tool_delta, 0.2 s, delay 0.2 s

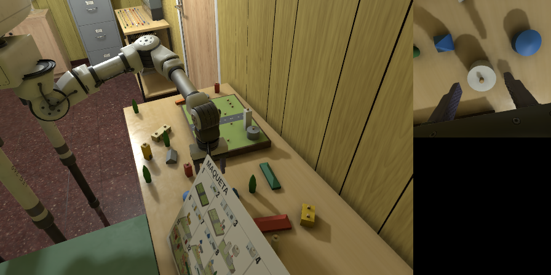R -33 627 602, 0 100 0, -96 0 -27, 70. Base. Camera 686, -5 62 78, 100 8 0

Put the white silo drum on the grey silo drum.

R500500533500500500460 B500500500
